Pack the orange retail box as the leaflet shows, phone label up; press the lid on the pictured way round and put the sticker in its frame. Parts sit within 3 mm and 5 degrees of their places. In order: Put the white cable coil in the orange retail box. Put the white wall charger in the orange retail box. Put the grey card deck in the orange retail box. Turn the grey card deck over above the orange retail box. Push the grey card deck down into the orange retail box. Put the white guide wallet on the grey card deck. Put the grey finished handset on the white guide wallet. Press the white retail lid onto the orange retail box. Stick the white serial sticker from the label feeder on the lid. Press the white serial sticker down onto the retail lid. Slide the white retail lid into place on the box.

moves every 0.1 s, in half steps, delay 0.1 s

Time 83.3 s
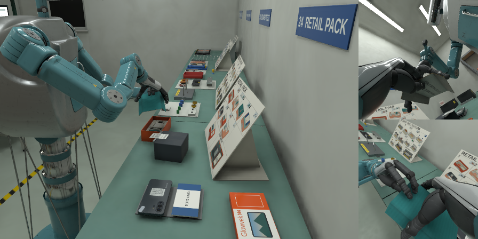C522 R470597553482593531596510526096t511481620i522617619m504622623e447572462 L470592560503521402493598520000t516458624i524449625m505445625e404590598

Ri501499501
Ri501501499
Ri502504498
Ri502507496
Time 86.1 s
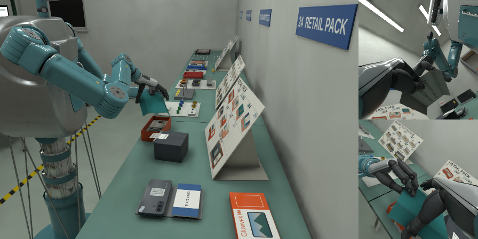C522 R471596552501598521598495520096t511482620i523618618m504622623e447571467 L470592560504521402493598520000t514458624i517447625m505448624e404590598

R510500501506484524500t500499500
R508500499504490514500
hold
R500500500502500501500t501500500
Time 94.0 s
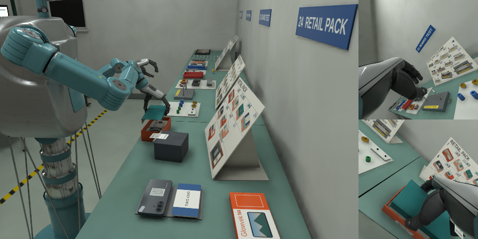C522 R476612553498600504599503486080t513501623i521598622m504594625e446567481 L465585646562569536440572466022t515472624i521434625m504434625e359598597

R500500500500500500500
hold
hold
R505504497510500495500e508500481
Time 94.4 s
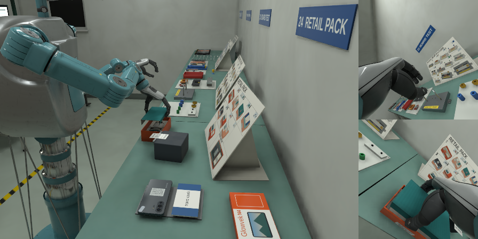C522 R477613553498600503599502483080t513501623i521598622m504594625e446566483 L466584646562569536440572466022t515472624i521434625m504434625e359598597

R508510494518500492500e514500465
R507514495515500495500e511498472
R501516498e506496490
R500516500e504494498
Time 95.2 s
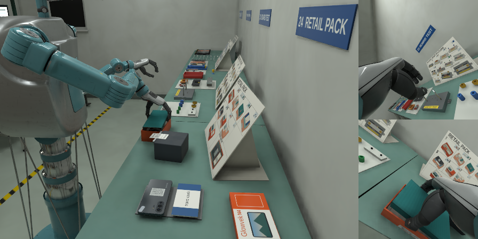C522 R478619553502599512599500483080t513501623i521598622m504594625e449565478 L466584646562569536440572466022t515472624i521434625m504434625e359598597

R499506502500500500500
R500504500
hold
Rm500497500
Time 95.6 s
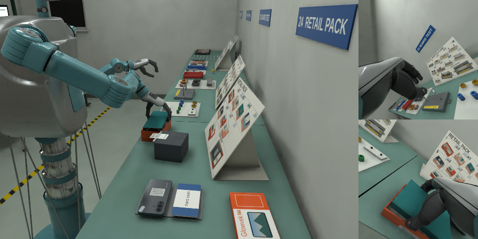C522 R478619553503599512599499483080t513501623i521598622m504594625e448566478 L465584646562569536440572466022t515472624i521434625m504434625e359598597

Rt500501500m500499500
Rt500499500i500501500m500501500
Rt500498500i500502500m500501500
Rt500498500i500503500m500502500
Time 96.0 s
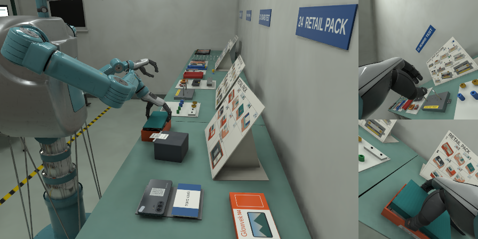C522 R478619553503599512599499483082t513500623i521598622m504595624e448566478 L465584646562569536440572466022t515472624i521434625m504434625e359598597

Rt500498500i500503500m500503501
Rt500495500i500505500m500504500
Rt501491500i500506501m500509500
Rt502493500i500502502m500509500
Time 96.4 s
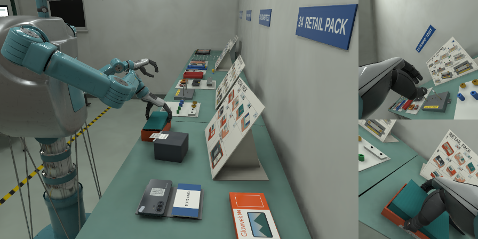C522 R478620553502599512599500483092t513496623i521603622m504600625e448566478 L465584646562569536440572466022t515472624i521434625m504434625e359598597

Rt502497501m500503501
Ri500497502m500497500
Ri500498501
R500498500i500498501m500497500
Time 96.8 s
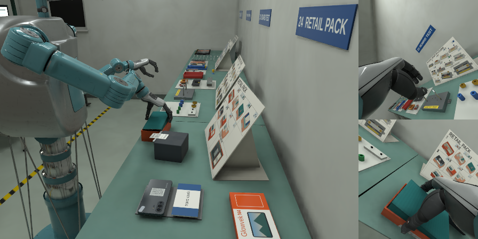C522 R478620553502599512599500483096t515490624i521605624m504604625e448566478 L466584646562569536440572466022t515472624i521434625m504434625e359598597

R500480500t500501500i500497501
R500462500500498500500
R498458499498492499500i500499500
R498464496498484499500
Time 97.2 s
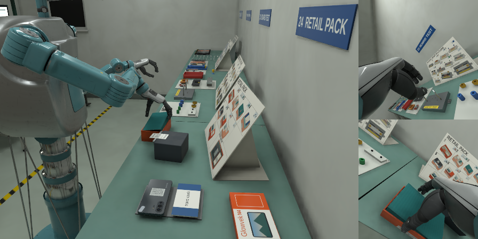C522 R478614553502599512599500485096t515491624i521602625m504602625e449564477 L465584646562569536440572466022t515472624i521434625m504434625e359598597

R499478492496468499500
R499492489496452499500
R498500487494440498500e521478444
R499500486494436498500e521472442
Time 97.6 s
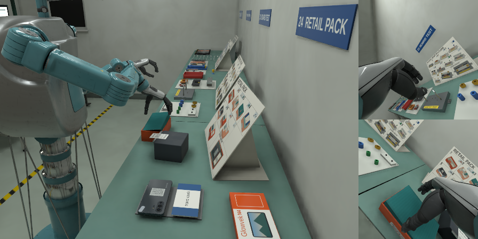C522 R478610551501600510599498513096t515491624i521602625m504602625e453562471 L466584646562569536440572466022t515472624i521434625m504434625e359598597

R497500485493434499500e516474445
R496502486493434499500e513474448
R496502486494436498500e512470455
R499500486494438498500
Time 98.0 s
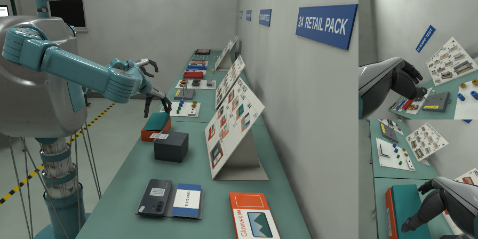C522 R477611548499600504581498558096t515491624i521602625m504602625e457556459 L465584646562569536440572466022t515472624i521434625m504434625e359598597

R499500486494444498500
R499502489496454499500
R500500494497474500500
hold
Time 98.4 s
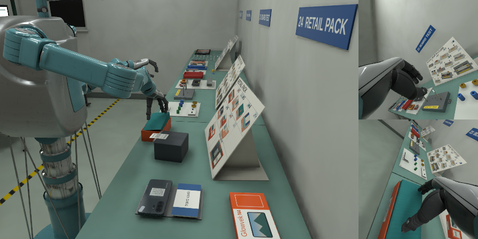C522 R477611545500600500554500584096t515491624i521602625m504602625e459550453 L466584646562569536440572466022t515472624i521434625m504434625e359598597

hold
R500516500
R499532502
R499536502
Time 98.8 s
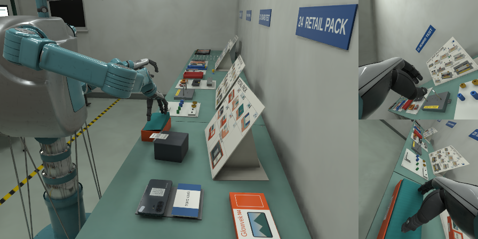C522 R477613545500600500553500585096t515491624i521602625m504602625e459550453 L465584646562569536440572466022t515472624i521434625m504434625e359598597

R498532499
R500530497
R500530500
R500528500500498500500
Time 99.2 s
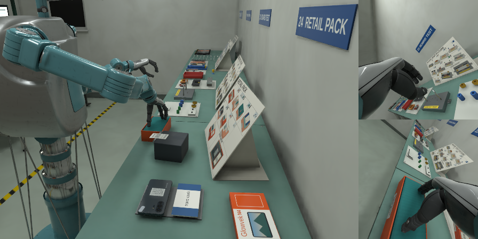C522 R476620545500600500553500585096t515491624i521602625m504603625e457554453 L465584646562569536440572466022t515472624i521434625m504434625e359598597

R500526500
R499518502
Rm501500500
hold
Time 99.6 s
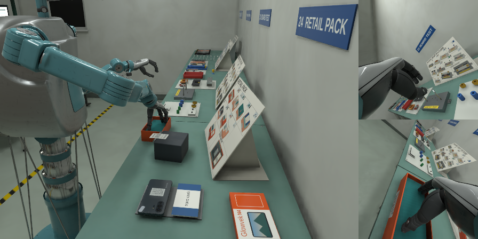C522 R476624545500600500552500585096t515491624i521602625m504602625e456557454 L465584646562569536440572466022t515472624i521434625m504434625e359598597

hold
R498486499e507486498
R498466499e511474496
R503438500e514462493
R500422500e515456492
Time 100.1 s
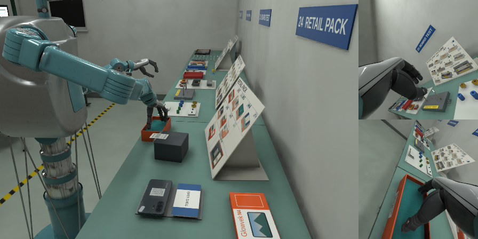C522 R476621545500600500552500585096t515491624i521602625m505603625e457554453 L466585646562569536440572466022t515472624i521434625m504434625e359598597

R500422500m499500500
R500432500
R500460500
R500486500
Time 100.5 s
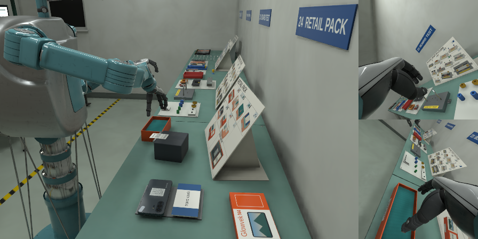C522 R477605545500600500552500585096t515491624i521602625m504603625e460546452 L466584646562569536440572466022t515472624i521434625m504434625e359598597

hold
hold
R505492475518498492500
R509482450537496482500
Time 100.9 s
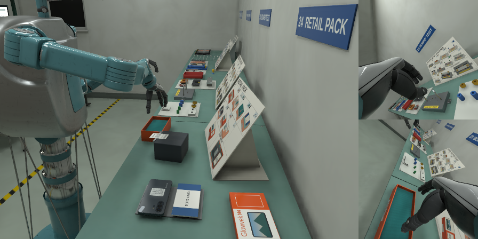C522 R476603545500600500552500585096t515491624i521602625m504603625e460545452 L466584646562569536440572466022t515472624i521434625m504434625e359598597

R512478428549496476500
R512474421555494473500
R515474412554496470500
R518474405553500472500
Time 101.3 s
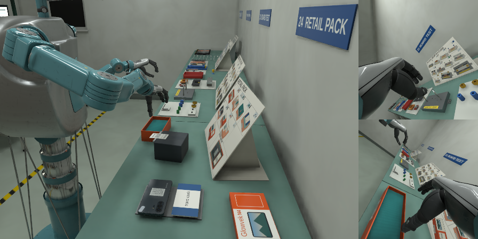C522 R480598533515593532547464581096t515491624i521602625m504603625e450553426 L466584646563569536440572466022t515472624i521434625m504434625e359598597

R519476398545504475500
R519478398534510479500
R521480399523516485500
R521480399516520490500
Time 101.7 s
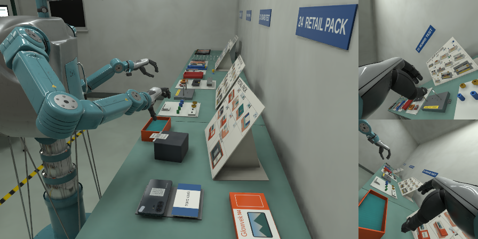C522 R485591513532574559540433562096t515491624i521602625m504603625e428562406 L466584646563569536440572466022t515472624i521434625m504434625e359598597

R522480400510524495500
R524484402504528498500
R524486405502534501500
R521486408497536503500
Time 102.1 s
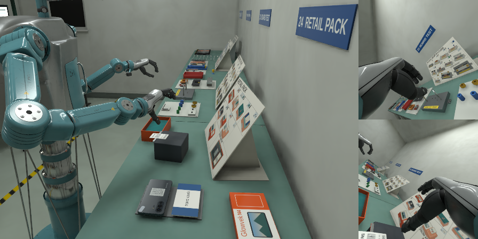C522 R491587492545568558546426550096t515491624i521602625m504603625e412564398 L465584646563569536440572466022t515472624i521434625m504434625e359598597

R518490421493534505500
R518494433493532505500
R519494432495540503500
R521496420496550502500e456536518
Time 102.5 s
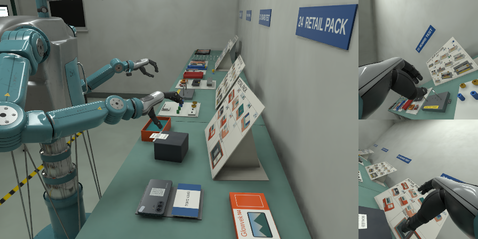C522 R495585474556571544559429539096t515491624i521602625m504603625e401564395 L465584646563569536440572466022t515472624i521434625m504434625e359598597

R520498415496558499500e454556535
R520500415495560496500
R518504423497558495500
R515504439497550495500
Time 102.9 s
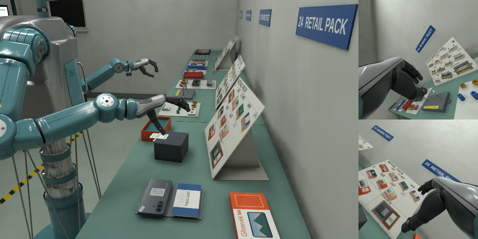C522 R501584455568571517570430515096t515491624i521602625m504603625e392574401 L465584646563569536440572466022t515472624i521434625m504434625e359598597

R509504465498530496500
hold
hold
hold
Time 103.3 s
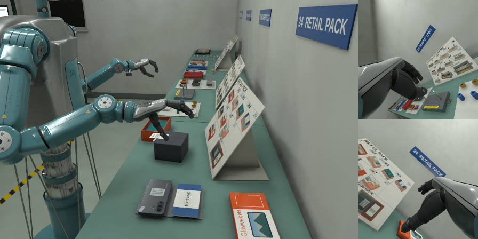C522 R503584446572570500569428499096t515491624i521602625m504603625e389584410 L465584646562569536440572466022t515472624i521434625m504434625e359598597

hold
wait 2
R502498501
hold
hold
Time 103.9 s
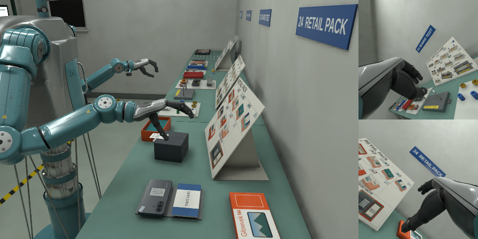C522 R503584446572569500569428499096t515491624i521602625m504603625e389584410 L465584646562569536440572466022t515472624i521434625m504434625e359598597

hold
B500497500
B502490500
B504480500
B505469500
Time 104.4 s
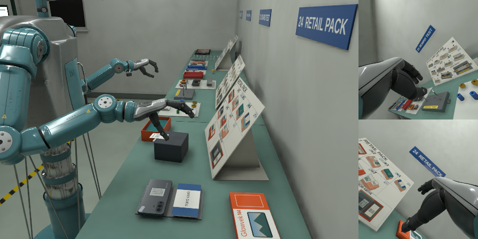C522 R503584445572569499569428499096t515491624i521602625m504603625e390584408 L466585645563569536440572465022t515472624i521434625m504434625e359598596

B506459500
R500502497 B507451500
B509444500
B510440500
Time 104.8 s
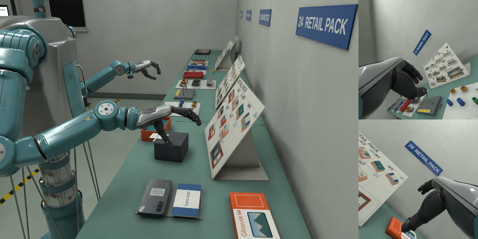C522 R508584428572569499569428499096t515491624i521602625m504603625e395584392 L471584628563569536440572466022t515472624i521434625m504434625e364598579

B510437501
B510436501
B510437500
B509440500
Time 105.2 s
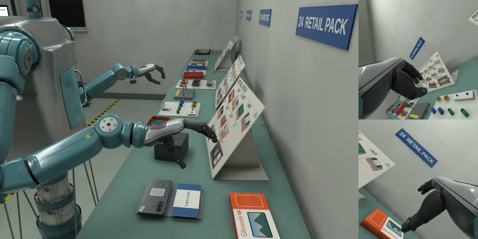C522 R517584401572569500569428499096t515491624i521602625m504603625e404584365 L479584601562569536440572466022t515472624i521434625m504434625e373598552

B509444500
B508450500
B507458500
B505467500
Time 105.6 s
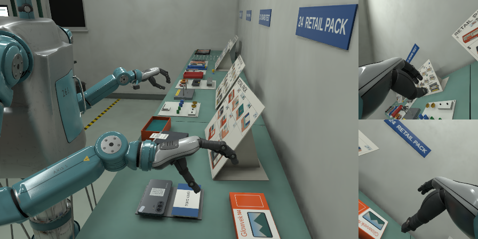C522 R525585376572569500569428499096t515491624i521602625m504603625e411584340 L487584576562569536440572466022t515472624i521434625m504434625e380598527

B504477500
B502488500
hold
hold
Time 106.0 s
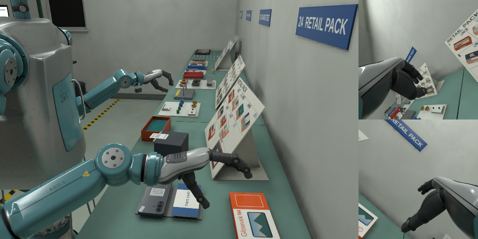C522 R528585365572569500569428499096t515491624i521602625m504603625e414584330 L490584565562569536440572466022t515472624i521434625m504434625e383598516

hold
hold
hold
hold
